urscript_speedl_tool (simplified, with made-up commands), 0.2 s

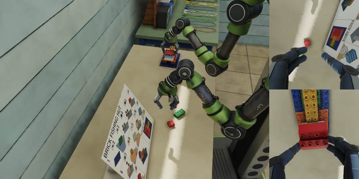R 212 871 1340, 0 100 1, 95 0 -30, 58, tips 0 -38 145, 12 37 147, -12 37 147. L 124 804 753, 1 100 0, -100 1 -1, 35, tips 0 27 145, 12 -25 147, -12 -25 147. Base. Camera 1724, -3 67 74, 100 4 0

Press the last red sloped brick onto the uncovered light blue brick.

right: speedl(in_tool([0.007, 0.003, 0.014, 0.00, 0.00, 0.00]), a=5)
right: rq_move(168)
right: set_thumb([0.000, 0.000, 0.000])
right: set_index([0.000, 0.000, 0.000])
right: set_middle([0.000, 0.000, 0.000])
left: speedl(in_tool([0.000, 0.000, 0.000, 0.00, 0.00, 0.00]), a=5)
left: rq_move(185)
left: set_thumb([0.000, 0.000, 0.000])
left: set_index([0.000, 0.000, 0.000])
left: set_middle([0.000, 0.000, 0.000])
set_base([0.000, 0.000, 0.00])
